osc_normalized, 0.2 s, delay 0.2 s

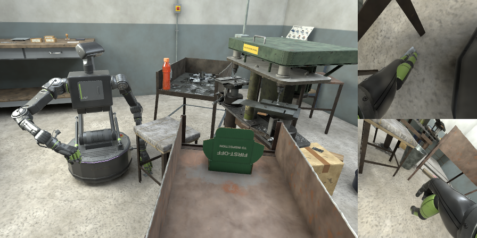R 560 -120 456, 7 20 -98, 34 92 21, 17, tips 14 24 124, 15 69 125, 6 44 74, -10 40 66, -21 39 60. L 111 328 42, -41 -15 -90, -84 -31 44, 30, tips 55 -104 75, 27 -144 97, 4 -154 102, -18 -145 97, -39 -123 85. Base. Camera 1812 61 1253, -86 30 -41, 32 95 2

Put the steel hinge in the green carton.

[0.000, 0.000, 0.000, 0.000, 0.000, 0.000, 0.64, 0.000, 0.000, 0.000, 0.000, 0.000, 0.000, 0.000, 0.000, 0.000, 0.000, 0.000, 0.000, 0.000, 0.000, 0.000, -0.067, -0.014, 0.037, -0.029, 0.095, -0.003, 0.46, 0.000, 0.000, 0.000, 0.000, 0.000, 0.000, 0.001, 0.008, 0.002, 0.000, 0.000, 0.000, 0.000, 0.000, 0.000, 0.000, 0.000, 0.000]
